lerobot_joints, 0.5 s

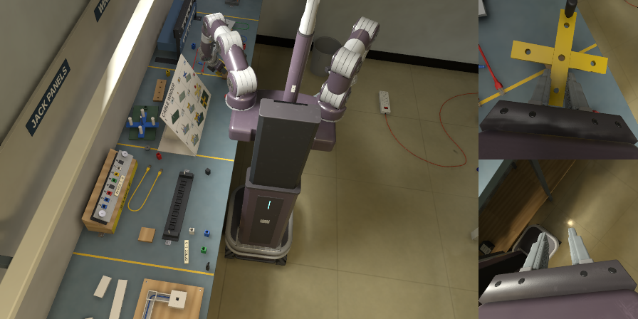R joints 26 -2 65 117 107 30 0, 305 -186 193, 34 37 -87, 73 -68 -1, 36. L joints 30 60 24 77 83 31 34, 523 326 86, 44 -34 -83, -62 -79 -1, 27. Torso joints 854. Base. Camera -1091 140 1553, 57 1 -82, 11 -99 6
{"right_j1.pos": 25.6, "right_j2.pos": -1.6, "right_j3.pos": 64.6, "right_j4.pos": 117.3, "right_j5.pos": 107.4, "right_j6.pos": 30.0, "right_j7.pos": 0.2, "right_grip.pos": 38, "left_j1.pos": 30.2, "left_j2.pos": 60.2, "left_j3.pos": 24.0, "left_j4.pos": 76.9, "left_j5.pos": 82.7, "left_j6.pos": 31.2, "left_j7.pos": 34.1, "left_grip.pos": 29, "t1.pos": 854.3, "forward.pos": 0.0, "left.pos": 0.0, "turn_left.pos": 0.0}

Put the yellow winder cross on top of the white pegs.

{"right_j1.pos": 25.5, "right_j2.pos": -1.6, "right_j3.pos": 64.5, "right_j4.pos": 117.3, "right_j5.pos": 107.4, "right_j6.pos": 30.0, "right_j7.pos": 0.3, "right_grip.pos": 38, "left_j1.pos": 30.3, "left_j2.pos": 37.0, "left_j3.pos": 39.8, "left_j4.pos": 90.8, "left_j5.pos": 110.7, "left_j6.pos": 27.2, "left_j7.pos": 21.4, "left_grip.pos": 0, "t1.pos": 854.3, "forward.pos": -0.1, "left.pos": -0.2, "turn_left.pos": 0.0}
